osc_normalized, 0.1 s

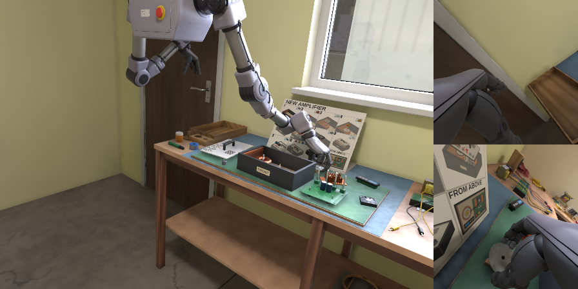R 457 -493 31, 0 -1 -100, 0 -100 1, 50, tips 15 13 125, 23 78 126, 5 78 125, -12 41 61, -27 39 55. L 440 320 353, 0 0 -100, -100 0 0, 96, tips 15 12 123, 26 -105 124, 5 -106 125, -16 -106 122, -40 -102 103. Base. Camera -809 -943 536, 73 60 -32, 65 -75 7

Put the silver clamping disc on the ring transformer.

[0.000, 0.001, 0.014, 0.000, 0.000, 0.000, 0.27, 0.000, 0.000, 0.000, 0.000, 0.000, 0.000, 0.000, 0.000, 0.000, 0.000, 0.000, 0.000, 0.000, 0.000, 0.000, 0.000, 0.000, 0.000, 0.000, 0.000, 0.000, -1.00, 0.000, 0.000, 0.000, 0.000, 0.000, 0.000, 0.000, 0.000, 0.000, 0.000, 0.000, 0.000, 0.000, 0.000, 0.000, 0.000, 0.000, 0.000]
